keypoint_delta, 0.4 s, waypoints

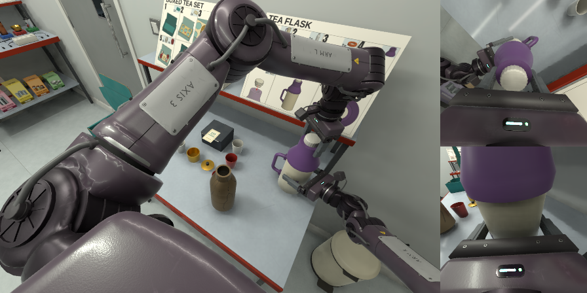R 287 607 419, -56 20 81, 82 0 57, 99. L 292 456 416, 0 100 0, -19 0 98, 69. Base. Head 41 48. Camera 699, 0 75 67, 100 0 0

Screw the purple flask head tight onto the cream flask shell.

R500502500508501505492502494 L501502500565500474434500523 B500500500
